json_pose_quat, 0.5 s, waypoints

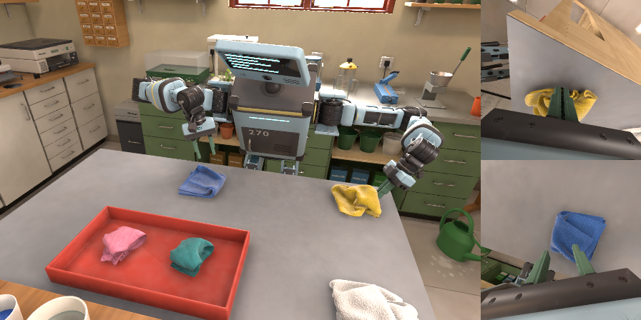R 449 -195 952, 1 22 -97, 42 -89 -20, 44. L 383 443 835, 11 -48 -87, 97 23 -1, 3. Base. Camera 1348 125 1476, -85 -18 -50, -22 98 2
{"right": {"position": [0.449, -0.195, 0.952], "rotation": [0.109, -0.971, -0.213, -0.027], "gripper": 0.044}, "left": {"position": [0.383, 0.443, 0.835], "rotation": [0.199, 0.597, 0.760, -0.161], "gripper": 0.003}, "base": [0.000, 0.000, 0.000]}

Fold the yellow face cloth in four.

{"right": {"position": [0.463, -0.182, 0.959], "rotation": [0.177, -0.931, -0.312, -0.062]}, "left": {"position": [0.389, 0.441, 0.877], "rotation": [0.190, 0.594, 0.768, -0.147], "gripper": 0.001}}
